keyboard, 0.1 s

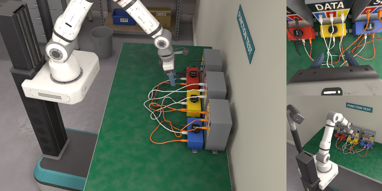R 141 905 1100, 26 96 -2, -9 0 -100, 70. Base. Camera 1090, 0 68 73, 100 0 0

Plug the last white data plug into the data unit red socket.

> a12 r3 w1 l1
